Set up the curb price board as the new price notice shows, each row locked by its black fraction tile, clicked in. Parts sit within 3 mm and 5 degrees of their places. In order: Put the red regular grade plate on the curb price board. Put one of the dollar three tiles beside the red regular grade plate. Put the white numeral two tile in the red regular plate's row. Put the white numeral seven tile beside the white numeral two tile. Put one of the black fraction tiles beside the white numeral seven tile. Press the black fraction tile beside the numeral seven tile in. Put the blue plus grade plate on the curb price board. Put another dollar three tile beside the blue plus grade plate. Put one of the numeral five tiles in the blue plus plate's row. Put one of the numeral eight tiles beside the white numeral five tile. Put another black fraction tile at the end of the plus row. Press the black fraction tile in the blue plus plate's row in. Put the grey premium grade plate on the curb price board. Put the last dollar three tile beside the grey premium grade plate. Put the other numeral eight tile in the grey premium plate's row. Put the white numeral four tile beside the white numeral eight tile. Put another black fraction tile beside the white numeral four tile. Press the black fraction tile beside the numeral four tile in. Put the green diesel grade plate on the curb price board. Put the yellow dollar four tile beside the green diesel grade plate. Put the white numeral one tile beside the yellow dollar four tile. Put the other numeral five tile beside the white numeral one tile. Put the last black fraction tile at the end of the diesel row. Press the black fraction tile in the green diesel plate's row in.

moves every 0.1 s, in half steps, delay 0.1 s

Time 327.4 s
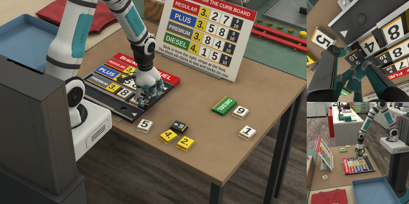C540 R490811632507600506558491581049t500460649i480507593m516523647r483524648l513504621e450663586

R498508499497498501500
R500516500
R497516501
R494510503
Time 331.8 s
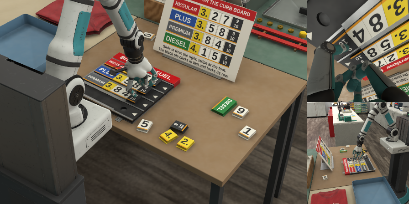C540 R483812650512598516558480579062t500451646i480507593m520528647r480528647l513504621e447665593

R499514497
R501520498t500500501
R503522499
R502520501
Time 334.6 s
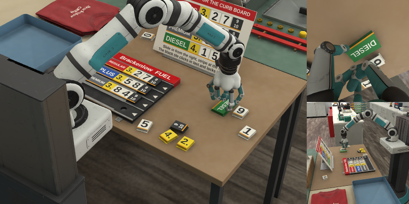C540 R562814627498600501577502437061t500453645i480507593m520528647r480528647l513504621e489692589

hold
hold
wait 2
R497498501500502500500
hold
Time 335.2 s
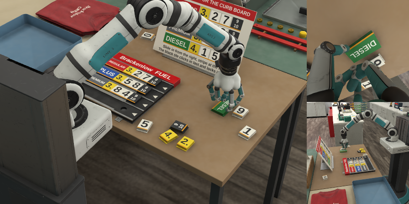C540 R562814628499600501578502437061t500453645i480507593m520528647r480528647l513504621e489692589

hold
hold
R496510498
R496522500
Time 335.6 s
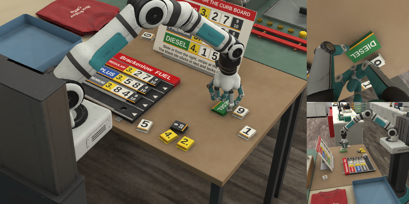C540 R562814628499600501577502436061t500453645i480507593m520528647r480528647l513504621e489692589

R495526502
R497524501
R498518499
R498510499
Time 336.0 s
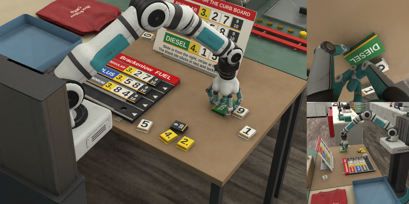C540 R562821628499600501577502436061t500453645i480507593m520528647r480528647l513504621e491695590

R498504499
hold
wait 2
Rt500503503m497496500r502496500
hold
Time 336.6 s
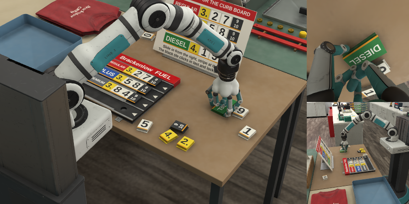C540 R562821628499600501577502436061t500453646i480507593m520528647r480528647l513504621e491696591

Rt500505502m497496500r503496500
Rt500508500r502497500
Rt500510500
Rt500510500m499497500r502498500
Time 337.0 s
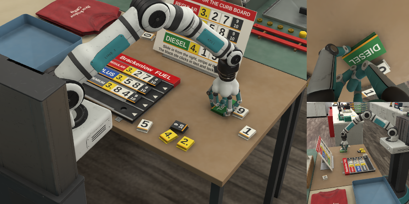C540 R562821628499600501577502436052t500459648i480507593m517525647r482525647l513504621e491696591

Rt500509499m498495499r503496499
Rm498492498r503493498
Rm498491497r503491497
Rm498490497r502491497
Rm499490497r501490497
hold
R498496499
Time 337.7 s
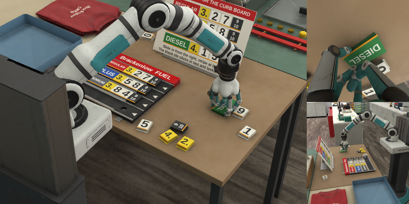C540 R562821628499600501577502436051t500460650i480507593m518525648r483525648l513504621e491696590

R498480499
R496462498
R490446497501496498500
R475442496501486498500
